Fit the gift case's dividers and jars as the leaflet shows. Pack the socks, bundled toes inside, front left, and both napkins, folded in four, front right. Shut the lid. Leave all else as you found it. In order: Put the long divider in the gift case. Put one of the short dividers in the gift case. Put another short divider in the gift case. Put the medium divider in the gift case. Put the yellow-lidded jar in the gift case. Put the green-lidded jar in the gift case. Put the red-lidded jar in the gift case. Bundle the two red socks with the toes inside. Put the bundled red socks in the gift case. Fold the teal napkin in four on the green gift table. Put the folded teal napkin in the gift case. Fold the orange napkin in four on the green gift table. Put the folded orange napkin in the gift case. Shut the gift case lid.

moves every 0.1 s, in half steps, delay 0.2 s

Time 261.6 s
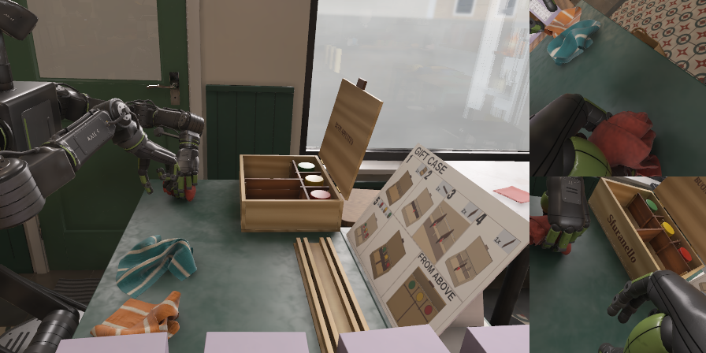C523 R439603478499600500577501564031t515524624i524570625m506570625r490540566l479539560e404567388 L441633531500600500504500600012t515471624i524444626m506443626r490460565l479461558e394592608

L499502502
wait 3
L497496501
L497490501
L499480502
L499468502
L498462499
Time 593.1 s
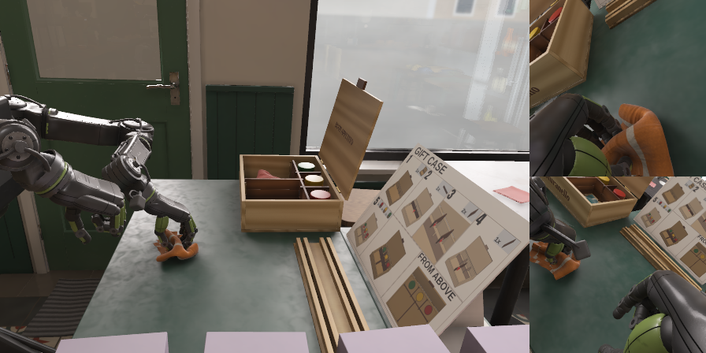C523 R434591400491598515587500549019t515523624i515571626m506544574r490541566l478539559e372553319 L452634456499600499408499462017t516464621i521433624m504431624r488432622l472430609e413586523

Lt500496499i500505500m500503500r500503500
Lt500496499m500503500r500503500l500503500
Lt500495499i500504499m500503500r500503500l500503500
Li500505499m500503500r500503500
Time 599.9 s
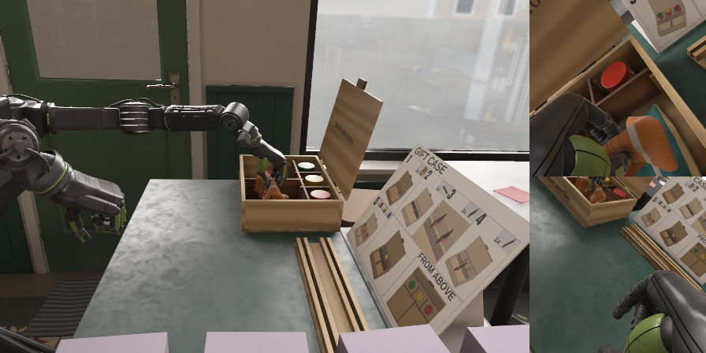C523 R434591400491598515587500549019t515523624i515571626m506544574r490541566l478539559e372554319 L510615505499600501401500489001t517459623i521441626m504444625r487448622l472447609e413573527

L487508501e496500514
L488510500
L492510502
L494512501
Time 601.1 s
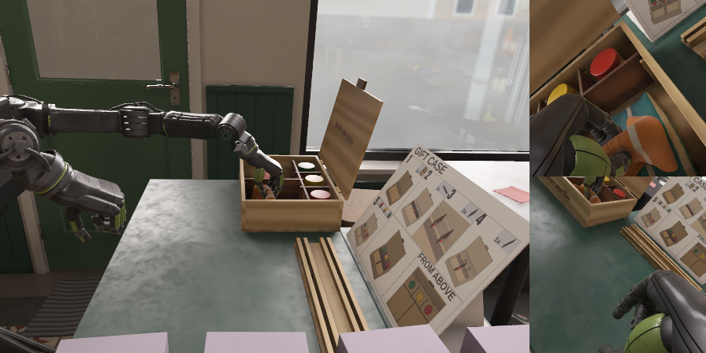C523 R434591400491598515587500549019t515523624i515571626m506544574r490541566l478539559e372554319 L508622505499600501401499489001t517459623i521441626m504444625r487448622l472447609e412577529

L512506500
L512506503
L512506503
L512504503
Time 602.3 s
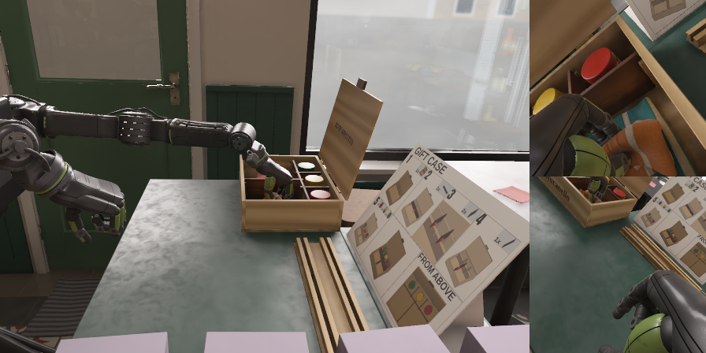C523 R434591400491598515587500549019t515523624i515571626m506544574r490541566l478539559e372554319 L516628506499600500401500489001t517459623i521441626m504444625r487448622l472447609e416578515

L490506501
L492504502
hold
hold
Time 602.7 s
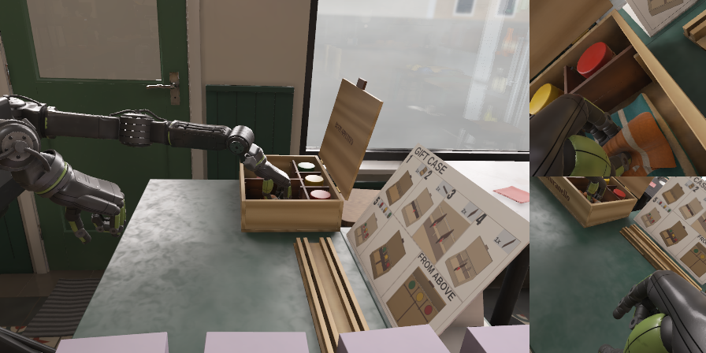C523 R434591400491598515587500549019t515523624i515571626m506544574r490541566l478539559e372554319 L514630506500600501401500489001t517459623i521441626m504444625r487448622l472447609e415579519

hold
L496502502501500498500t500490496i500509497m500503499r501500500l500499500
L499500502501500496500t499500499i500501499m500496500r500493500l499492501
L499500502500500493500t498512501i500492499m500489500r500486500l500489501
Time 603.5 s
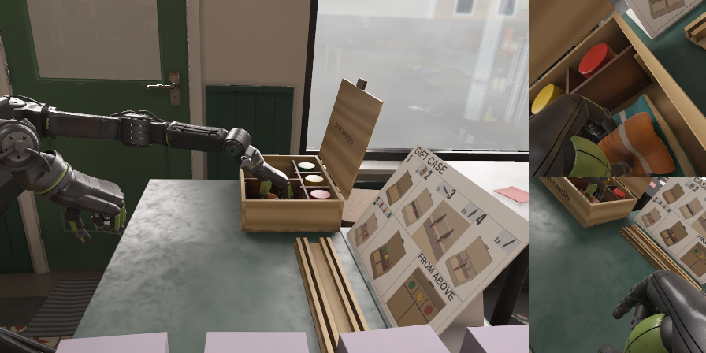C523 R434591400491598515587500549019t515523624i515571626m506544574r490541566l478539559e372554319 L514631506505600501401505489022t515469624i521433625m504433626r487435622l472434610e414581523

L502500501t500507500
L502500501r500499500
L502502501t500504501r500499500
L502502501t500502501
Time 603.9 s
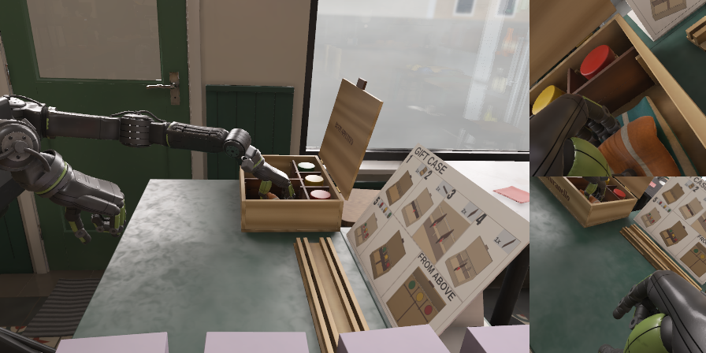C523 R434591400491598515587500549019t515523624i515571626m506544574r490541566l478539559e372554319 L515631506506600501401506489033t515479624i521431625m504431625r487431622l473428609e414581523

L501504503
L501504503501500498500t500500501
Lt500499501
L499506502t500498501
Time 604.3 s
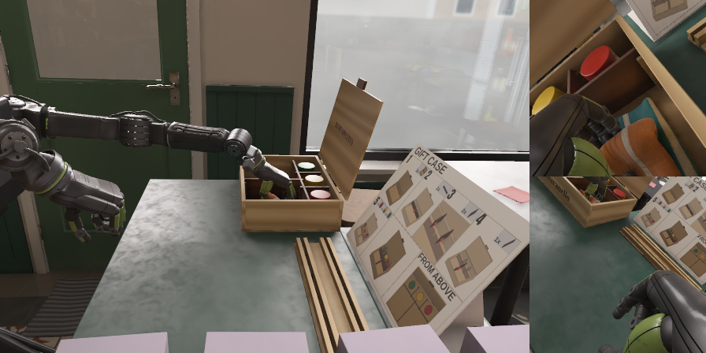C523 R434591400491598515587500549019t515523624i515571626m506544574r490541566l478539559e372554319 L516631506506600501401506489034t515480624i521431625m504431625r487430622l473428609e414581521

Lt500497500
Lt500496500
Lt501496500
Lt501495499
L499506502t501509499i500488500m500488500r500488500l500489500
L499504502t501525499i500476500m500481501r500477500l500480499
Lt501536498i500472500m500476501r501478501l500477496
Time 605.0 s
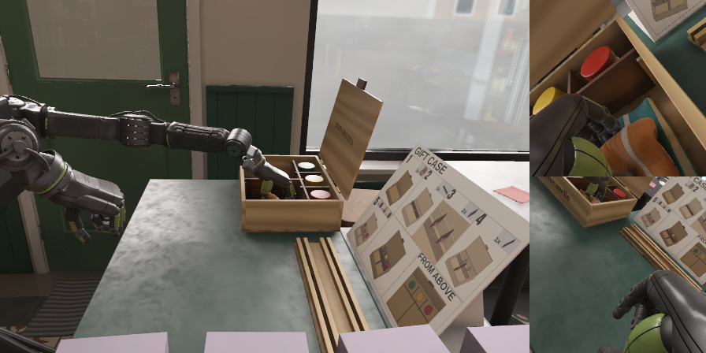C523 R434591400491598515587500549019t515523624i515571626m506544574r490541566l478539559e372554319 L516630506506600501401506489033t515479625i521431625m504431625r487430622l473428609e414581521

Lt501534496m500480500r500483499
Lt502522495m500488499r500490499
L496502502t502509497l500498499
Lt501502499l500499500
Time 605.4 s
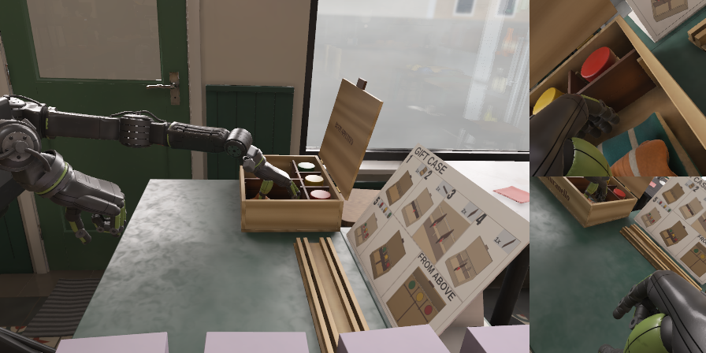C523 R434591400491598515587500549019t515523624i515571626m506544574r490541566l478539559e372554319 L516630506506600501401506489084t515504625i521403626m504408627r488407623l473405607e414581521

Lt500498501
L497500501t499495502l500498499
Lt499494502
L496502502t499492503
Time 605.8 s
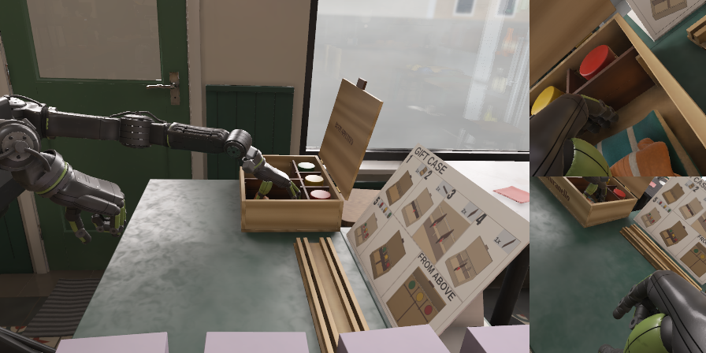C523 R434591400491598515587500549019t515523624i515571626m506544574r490541566l478539559e372554319 L516631506506600502401506489096t516518621i521400625m504400625r487400621l473401605e414581521

L496502502t500491503
L496502502t500491503
Lt500490503
L498504503t500491502
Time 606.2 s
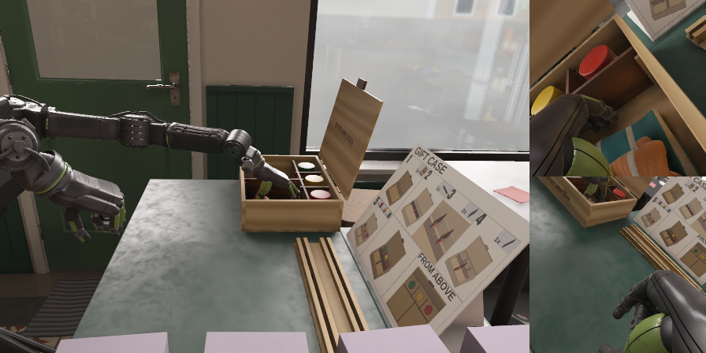C523 R434591400491598515587500549019t515523624i515571626m506544574r490541566l478539559e372554319 L515631505506600501401506489096t515514623i521400625m504400625r487400621l473401605e414581522

L498504503t500491502
L497504505t500491502
L497502505
L498504503t500493501
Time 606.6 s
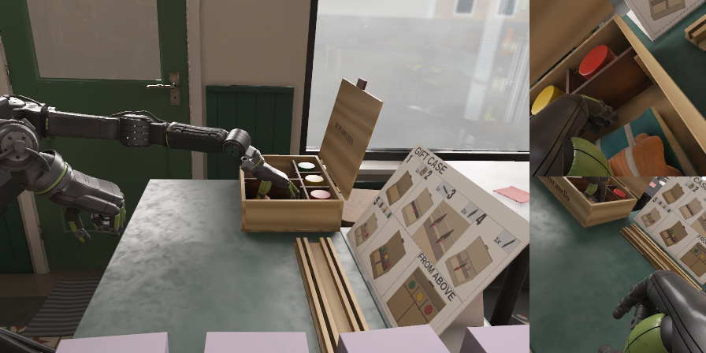C523 R434591400491598515587500549019t515523624i515571626m506544574r490541566l478539559e372554319 L515631505506600501401506489094t515508624i521400625m504400625r487400621l473401605e414581522

L496504502
L496502502
hold
Lt500497501
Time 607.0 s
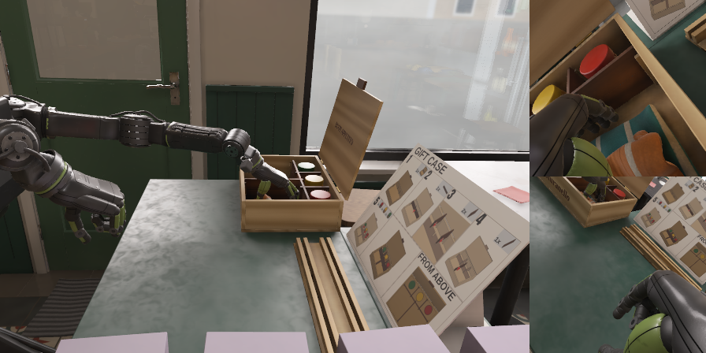C523 R434591400491598515587500549019t515523624i515571626m506544574r490541566l478539559e372554319 L514631505506600501401506489090t515505625i521400625m504400625r487400621l473401605e413581523

L496502502
hold
Lt500498500
L496502502t500499500
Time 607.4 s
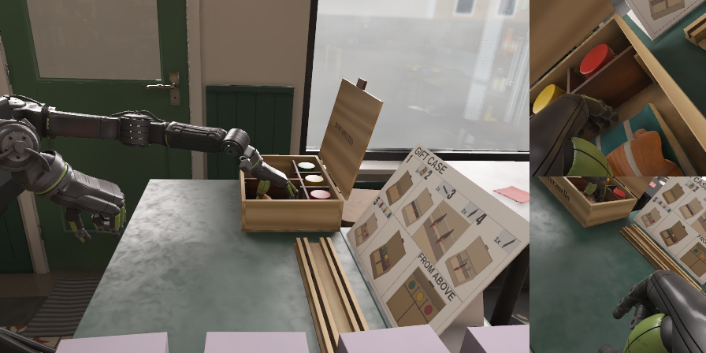C523 R434591400491598515587500549019t515523624i515571626m506544574r490541566l478539559e372554319 L514631505506600501401506489089t515504625i521400625m504400625r487400621l473401605e413581524

Lt501500500
Lt500501500
Lt500502500
Lt500503500
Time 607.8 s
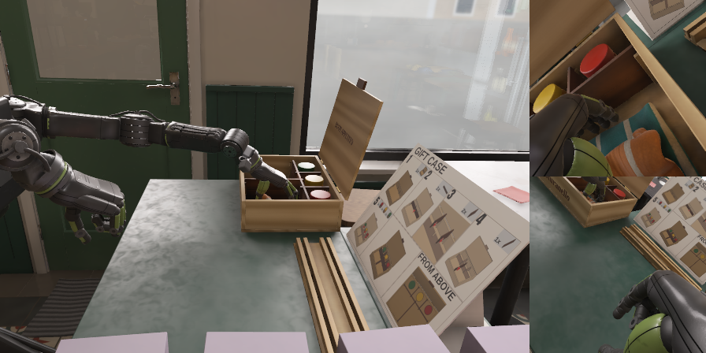C523 R434591400491598515587500549019t515523624i515571626m506544574r490541566l478539559e372554319 L513631505506600501401506489089t515503625i521400625m504400625r487400621l473401605e413582525

hold
Lt500503499
hold
Lt501503499
hold
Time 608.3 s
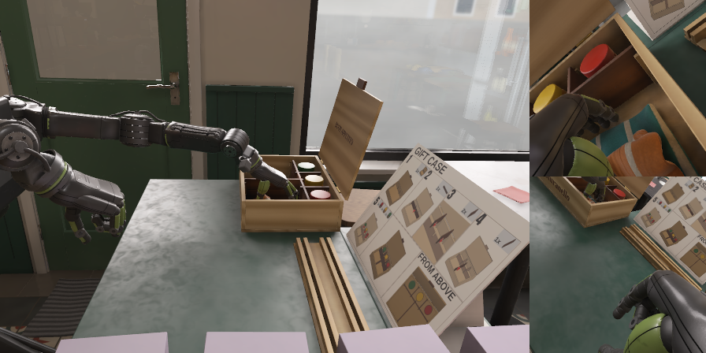C523 R434591400491598515587500549019t515523624i515571626m506544574r490541566l478539559e372554319 L514631505506600501401506489090t515505625i521400625m504400625r487400621l473401605e413582525

hold
hold
L497500501t500488500i500512500m500511500r500512500l500510504
L497496501l500511504
L499492502t500488500i500511500m500512500r500512500l500512503
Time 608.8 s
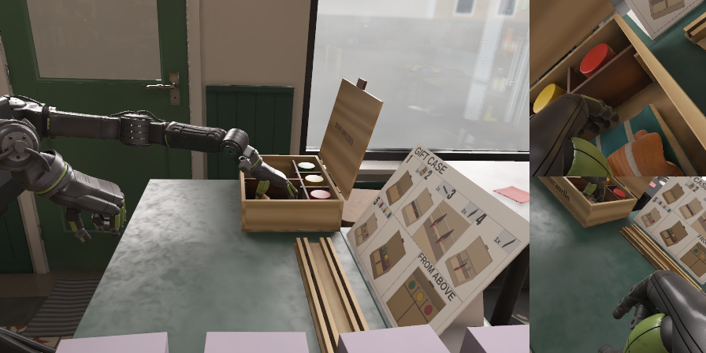C523 R434591400491598515587500549019t515523624i515571626m506544574r490541566l478539559e372554319 L513631506506600502401506489091t515506624i521401625m504400625r487400621l473401605e413582525

L499486502t500488500i500511500m500512500r500512500l499509500
L499484502t500488500i500511500m500512500r500510500
L499482502t500495500i500502500m500500499r500504500l499500498
L496484502t500498500i500503500m500503500r500502500l500499499
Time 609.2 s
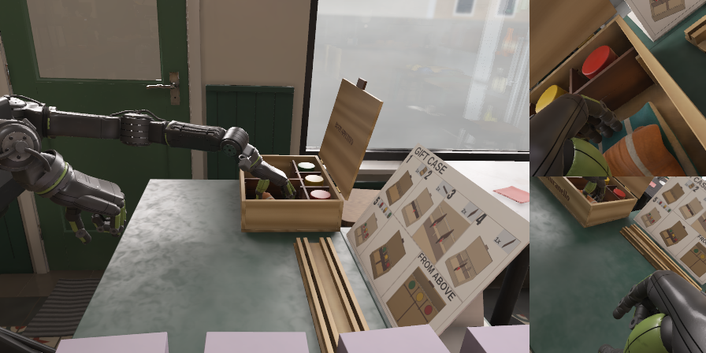C523 R434591400491598515587500549019t515523624i515571626m506544574r490541566l478539559e372554319 L513629505506600502401506489058t515490625i521418626m504417626r487418622l473420611e413581525

L497488501t500499500m500502500r500506500l500505500
L496490499499502502500t500492499i500506499m500505499
L493490496497504505500t500497500i500502500m500501500
L493490493498504506500t500491499i500504500m500503500r500497500l500496500
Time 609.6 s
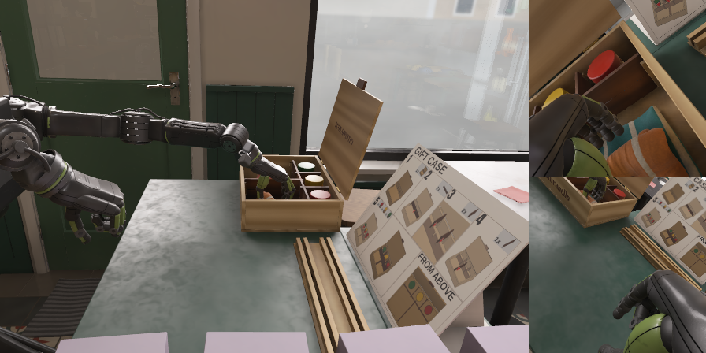C523 R434591400491598515587500549019t515523624i515571626m506544574r490541566l478539559e372554319 L513627506506600501401506489049t515486624i521422626m504422625r488424622l472423609e413580526

L489490491500504507500t500502500i500498500m500500501l500496500
L488492490498504506500
L488496492498502503500m500499500
L488498492
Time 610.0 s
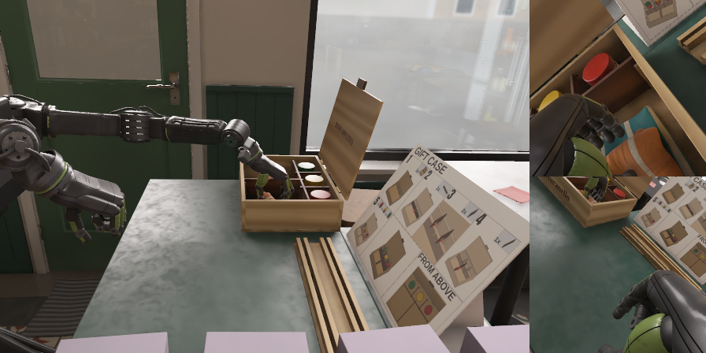C523 R434591400491598515587500549019t515523624i515571626m506544574r490541566l478539559e372554319 L512625504501600500400501492042t515480624i521424625m504423625r487423622l472421609e413579525

L488498492
L490500493
L490500493
L492500495
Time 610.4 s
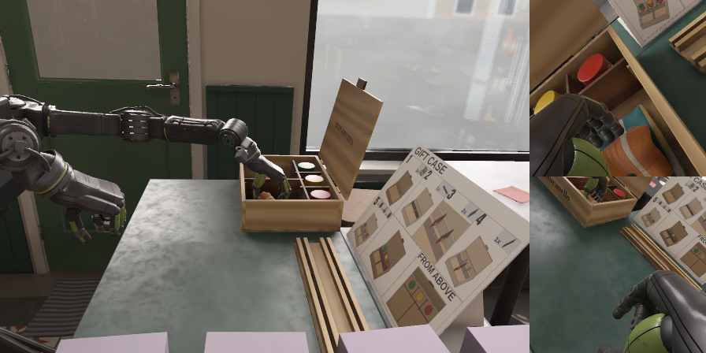C523 R434591400491598515587500549019t515523624i515571626m506544574r490541566l478539559e372554319 L510625501500600500400500493046t515483624i521423625m504423625r487423622l472421609e413579526

hold
hold
hold
L499498502
L502500501499500502500
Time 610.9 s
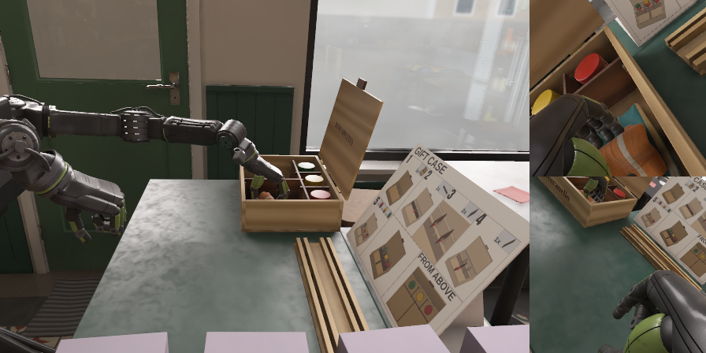C523 R434591400491598515587500549019t515523624i515571626m506544574r490541566l478539559e372554319 L509625500500600500400500492046t515483624i521423625m504423625r487423622l472421609e413579527

L504504501
L504506501
L502508501
L501508503502500501500
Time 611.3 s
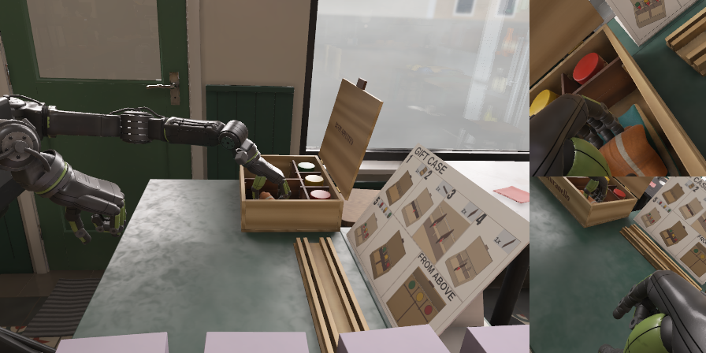C523 R434591400491598515587500549019t515523624i515571626m506544574r490541566l478539559e372554319 L510626500499600499400499492046t515483624i521423625m504423625r487423622l472421609e413579525

L499510502
L499510502
L499508502
L497504501
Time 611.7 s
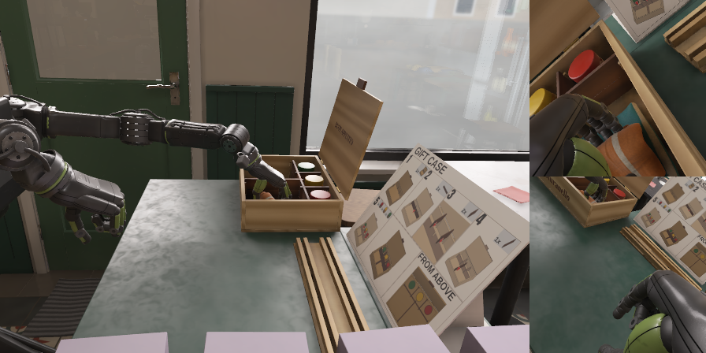C523 R434591400491598515587500549019t515523624i515571626m506544574r490541566l478539559e372554319 L510629500499600500400499492046t515483624i521423625m504423625r487423622l472421609e414580523

hold
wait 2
L498500503
L498502503
L497506501
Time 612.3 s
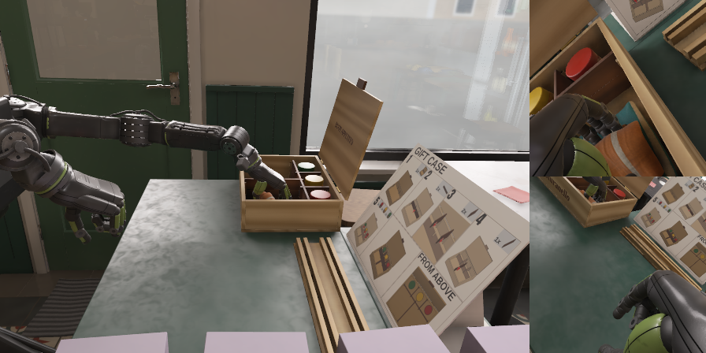C523 R434591400491598515587500549019t515523624i515571626m506544574r490541566l478539559e372554319 L510630500499600500400499493046t515483624i521423625m504423625r487423622l472421609e414581523

L497506501i501500501
L497506501
L496506502
L496506502i500501500
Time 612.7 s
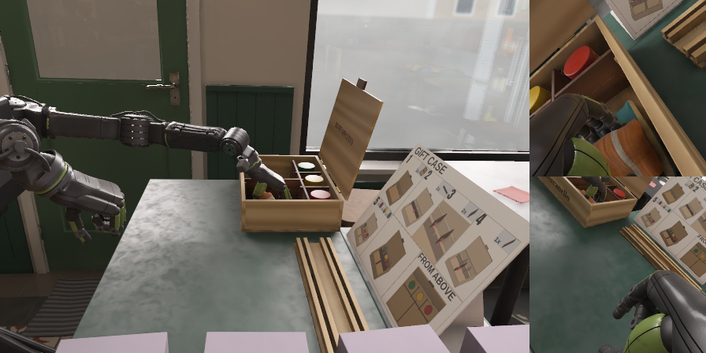C523 R434591400491598515587500549019t515523624i515571626m506544574r490541566l478539559e372554319 L510631500499600500400499493046t515483624i521422625m504423625r487423622l472421609e414581523

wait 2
L496506502i499502500
Lt500501501
L496506502
hold
Li500501499
hold
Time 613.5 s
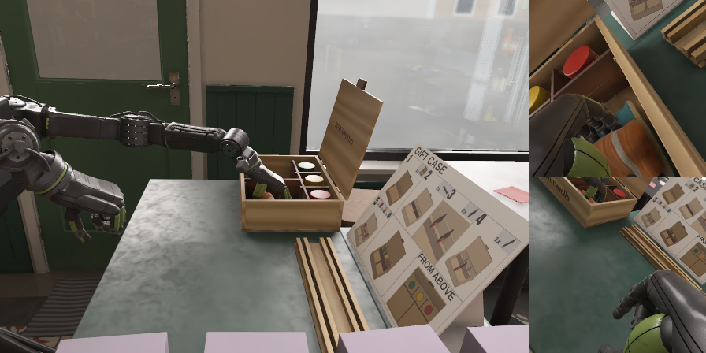C523 R434591400491598515587500549019t515523624i515571626m506544574r490541566l478539559e372554319 L510631500500600500400500493046t515484625i521423626m504423625r487423622l472421609e413582523

L498506503t501513500i500488500m500488500r500488500l500489499
L501506503t501528499i500477500m500474500r500480501l500482496
L502506501t501530497i500475499m500476499r500481500
L503506502t500523495i500478496m500482498
L504506505t500502500i500488497m500490499
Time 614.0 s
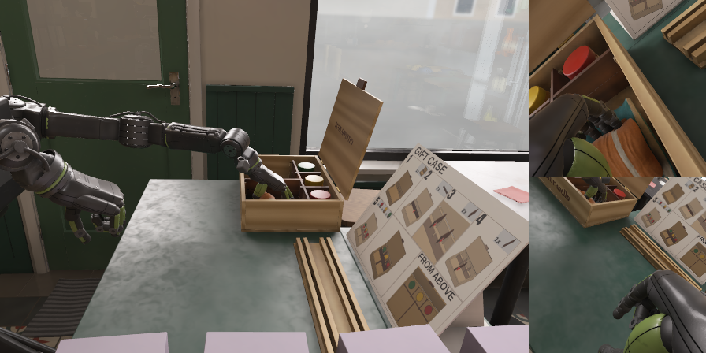C523 R434591400491598515587500549019t515523624i515571626m506544574r490541566l478539559e372554319 L511631500499600500400499493081t516502625i521406626m504406626r487407623l472407607e414582522

L502504504t499493502
L503504502t499491502i500505502m500497500
L503504502499500502500t500495501i500510503m500500501
L502504504i500509502m500501501
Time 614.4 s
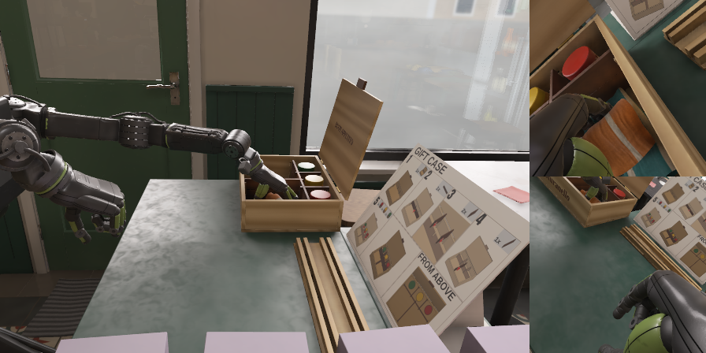C523 R434591400491598515587500549019t515523624i515571626m506544574r490541566l478539559e372554319 L512632500500600500400500493096t515509624i521390622m504394624r487400622l472403605e414582521

L502506504i500507501m500502501
L501506503m500501501
L501508503i500503501m500501501
L502508504m500501501
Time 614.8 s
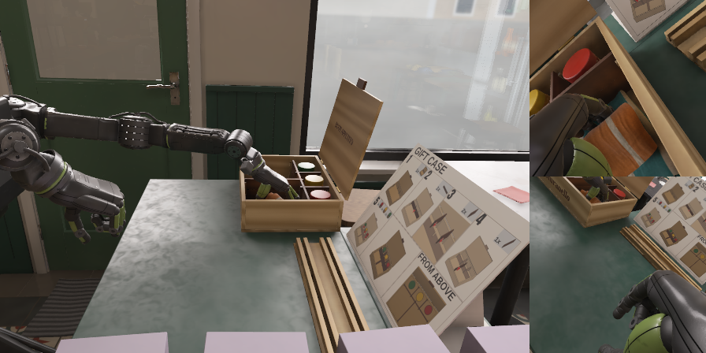C523 R434591400491598515587500549019t515523624i515571626m506544574r490541566l478539559e372554319 L513632500500600500400500493092t515506624i521400625m504398625r487400622l472403605e415581518

L501508503
L501508503
L501508503i500499500
L501508503
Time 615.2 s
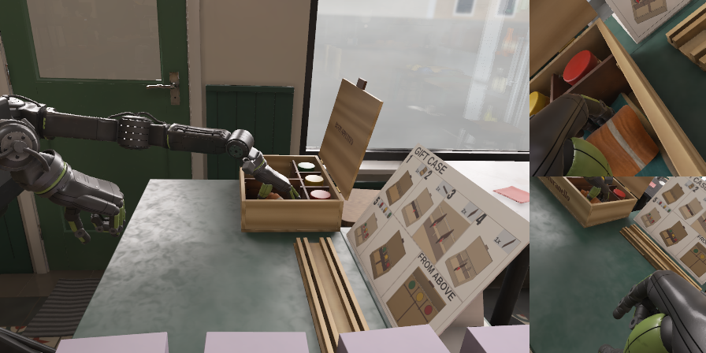C523 R434591400491598515587500549019t515523624i515571626m506544574r490541566l478539559e372554319 L515632501500600500400500493089t515506624i521403626m504401625r487400622l472403605e416580515

L501508503i500498500
L501508503
hold
L495506504i500498499
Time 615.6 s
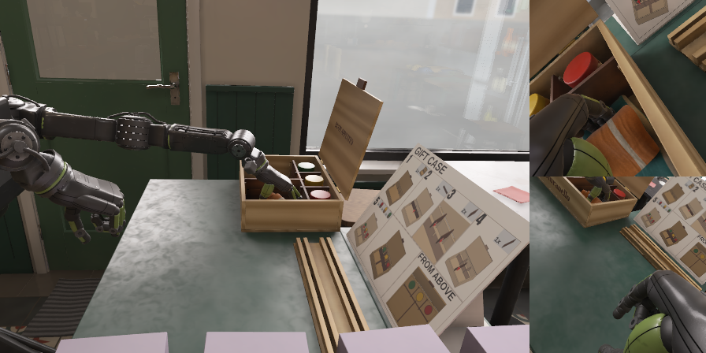C523 R434591400491598515587500549019t515523624i515571626m506544574r490541566l478539559e372554319 L516632501500600500400500493090t515506624i521402626m504401625r487400622l472403605e416579511

hold
Li501498499
Lm500497500
hold
